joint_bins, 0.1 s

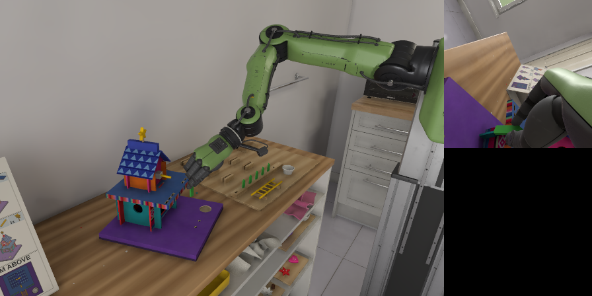R joints -37 101 108 -36 75, 499 -509 1026, 27 -48 -83, 96 16 22, 2, tips 15 34 125, 16 58 126, 7 44 70, -10 41 62. Torso joints 776. Base. Camera 1042 -18 1439, -74 -55 -39, -60 80 3

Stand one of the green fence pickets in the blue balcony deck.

127 134 118 144 125 0 128 128 128 128 128 128 128 128 128 128 128 128 130 128 128 128
